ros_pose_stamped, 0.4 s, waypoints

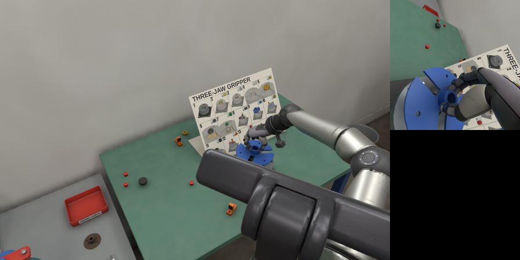R 587 -245 1011, 2 -2 -100, 68 74 0, 23, tips 13 21 104, 20 55 105, 5 58 106, -8 36 47. Base. Camera -77 108 1721, 75 -16 -64, -25 -97 -5
pose: {position: {x: 0.5869, y: -0.2447, z: 1.0109}, orientation: {x: 0.362, y: 0.932, z: -0.005, w: 0.014}}
gripper: {position: 0.0230}
thumb: {thumb_x: 0.0130, thumb_y: 0.0210, thumb_z: 0.1044}
index: {index_x: 0.0199, index_y: 0.0553, index_z: 0.1047}
middle: {middle_x: 0.0055, middle_y: 0.0579, middle_z: 0.1056}
ring: {ring_x: -0.0081, ring_y: 0.0355, ring_z: 0.0474}
base: {forward: 0.0000, left: 0.0000, turn_left: 0.000}

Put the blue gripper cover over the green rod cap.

pose: {position: {x: 0.5892, y: -0.2512, z: 0.9887}, orientation: {x: 0.372, y: 0.928, z: -0.005, w: 0.018}}
gripper: {position: 0.0080}
thumb: {thumb_x: 0.0140, thumb_y: 0.0490, thumb_z: 0.0944}
index: {index_x: 0.0180, index_y: 0.0444, index_z: 0.1013}
middle: {middle_x: 0.0049, middle_y: 0.0421, middle_z: 0.0988}
ring: {ring_x: -0.0091, ring_y: 0.0365, ring_z: 0.0464}
base: {forward: -0.0001, left: 0.0002, turn_left: -0.001}
